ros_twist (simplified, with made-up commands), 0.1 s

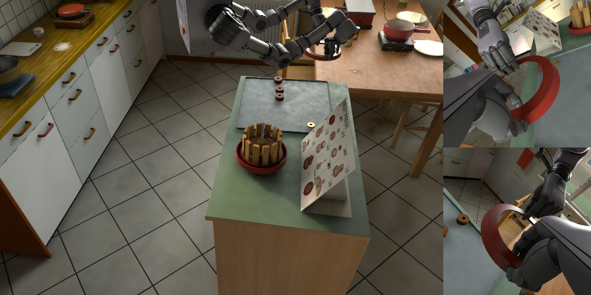R 619 -22 1055, 4 7 -100, 16 99 7, 15, tips 15 31 124, 22 60 125, 5 62 125, -13 72 121, -30 58 110. L 635 137 1055, -1 -10 -99, -12 99 -10, 6, tips 14 -31 125, 21 -59 126, 5 -45 63, -12 -43 56, -28 -40 51. Base. Camera -284 -1445 1929, 17 72 -67, 97 -26 -3

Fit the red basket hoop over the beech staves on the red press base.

right_twist: {linear: {x: 0.000, y: 0.000, z: 0.000}, angular: {x: 0.00, y: 0.00, z: 0.00}}
right_gripper: {position: 0.000}
right_thumb: {thumb_x: 0.000, thumb_y: 0.000, thumb_z: 0.000}
right_index: {index_x: 0.000, index_y: 0.000, index_z: 0.000}
right_middle: {middle_x: 0.000, middle_y: 0.000, middle_z: 0.000}
right_ring: {ring_x: 0.000, ring_y: 0.000, ring_z: 0.000}
right_little: {little_x: 0.000, little_y: 0.000, little_z: 0.000}
left_twist: {linear: {x: 0.000, y: 0.000, z: 0.000}, angular: {x: 0.00, y: 0.00, z: 0.00}}
left_gripper: {position: 0.000}
left_thumb: {thumb_x: 0.000, thumb_y: 0.000, thumb_z: 0.000}
left_index: {index_x: 0.000, index_y: 0.000, index_z: 0.000}
left_middle: {middle_x: 0.000, middle_y: 0.000, middle_z: 0.000}
left_ring: {ring_x: 0.000, ring_y: 0.000, ring_z: 0.000}
left_little: {little_x: 0.000, little_y: 0.000, little_z: 0.000}
cmd_vel: {linear: {x: -0.143, y: -0.017}, angular: {z: -0.44}}
